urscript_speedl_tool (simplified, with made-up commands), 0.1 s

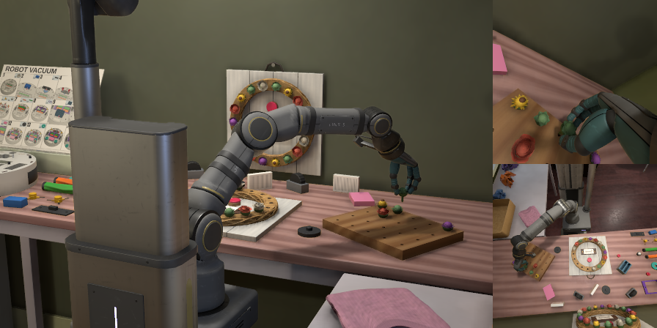R 396 501 1679, 0 100 0, 89 -1 46, 23, tips 13 21 104, 20 57 105, 5 56 105. Base. Camera 1381, 0 25 97, 100 0 0

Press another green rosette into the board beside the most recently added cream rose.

speedl(in_tool([0.132, -0.202, 0.000, -0.03, 0.01, 0.10]), a=5)
rq_move(233)
set_thumb([0.000, 0.000, 0.000])
set_index([0.000, 0.000, 0.000])
set_middle([0.000, 0.000, 0.000])
set_base([0.000, 0.000, 0.00])
